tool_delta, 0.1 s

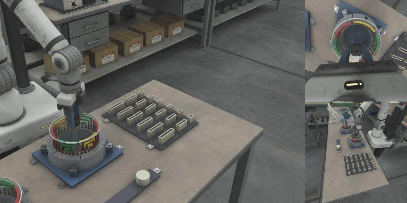R -241 671 926, 0 100 0, 24 0 97, 38. Camera 1675, 2 54 84, 100 -3 0

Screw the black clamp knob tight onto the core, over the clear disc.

R500500498500500502462
